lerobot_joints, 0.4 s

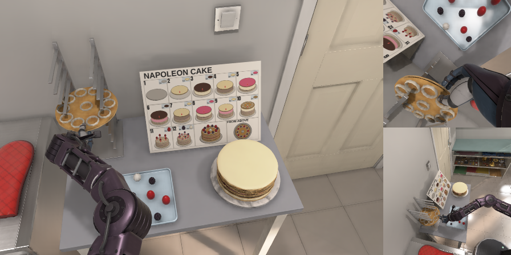R joints 99 12 -107 67 67 -49 -123, 715 12 1017, 97 22 -14, -14 -3 -99, 19, tips 12 23 105, 20 55 105, 6 55 106, -8 34 55, -18 33 50. Torso joints 628. Base. Camera 140 -344 1721, 65 4 -76, 5 -100 -1
{"j1.pos": 98.9, "j2.pos": 11.9, "j3.pos": -106.6, "j4.pos": 66.9, "j5.pos": 67.1, "j6.pos": -48.9, "j7.pos": -123.4, "grip.pos": 24, "thumb_x.pos": 12.4, "thumb_y.pos": 23.0, "thumb_z.pos": 104.6, "index_x.pos": 20.4, "index_y.pos": 54.6, "index_z.pos": 105.4, "middle_x.pos": 5.5, "middle_y.pos": 55.0, "middle_z.pos": 105.6, "ring_x.pos": -8.0, "ring_y.pos": 34.0, "ring_z.pos": 55.4, "little_x.pos": -17.8, "little_y.pos": 32.7, "little_z.pos": 50.1, "t1.pos": 627.6, "forward.pos": 0.0, "left.pos": 0.0, "turn_left.pos": 0.0}

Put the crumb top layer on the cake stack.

{"j1.pos": 98.0, "j2.pos": 9.8, "j3.pos": -105.9, "j4.pos": 61.8, "j5.pos": 69.0, "j6.pos": -48.0, "j7.pos": -127.0, "grip.pos": 24, "thumb_x.pos": 12.7, "thumb_y.pos": 23.7, "thumb_z.pos": 104.5, "index_x.pos": 20.4, "index_y.pos": 54.8, "index_z.pos": 105.4, "middle_x.pos": 4.7, "middle_y.pos": 55.1, "middle_z.pos": 105.7, "ring_x.pos": -8.1, "ring_y.pos": 34.0, "ring_z.pos": 55.5, "little_x.pos": -17.4, "little_y.pos": 32.6, "little_z.pos": 49.6, "t1.pos": 627.6, "forward.pos": 0.0, "left.pos": -0.1, "turn_left.pos": 0.0}
